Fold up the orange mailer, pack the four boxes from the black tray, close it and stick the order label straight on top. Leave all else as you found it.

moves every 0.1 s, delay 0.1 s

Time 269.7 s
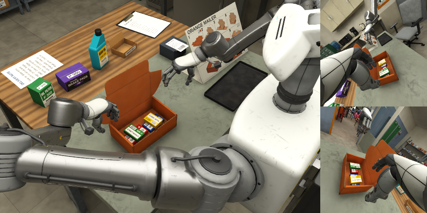C547 R518715490475597495406474479084t510501634i526601636m507602636r489544571e629632504 L453704423510599514443517420044t514479634i525419635m506419635r489419631e429612325

hold
R500500499500500500500
hold
hold
hold
hold
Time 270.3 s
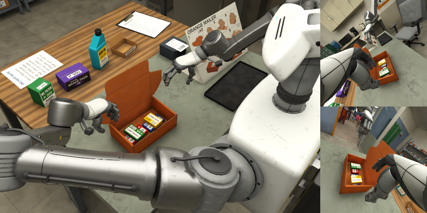C547 R518715490475597494406474478084t510501634i526601636m507602636r489544571e630632503 L453704423510599514443517420044t514479634i525419635m506419635r489419631e429612325

R500499498
hold
R501499498
hold
hold
hold
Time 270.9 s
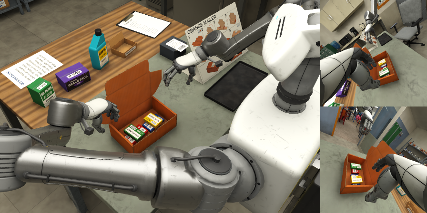C547 R518715490475597494406474478084t510501634i526601636m507602636r489544571e630632503 L453704423510599514443517420044t514479634i525419635m506419635r489419631e429612325

Ri500501500
Rt500497500i500504500m500502500r500499505
Rt499494500i499507500m500505500r499501526
Rt499491500i499506500m500508500r498529553
Rt499493499i499506499m499508499r498559551
Rr501558528
Rt500498500m500503500r501539505
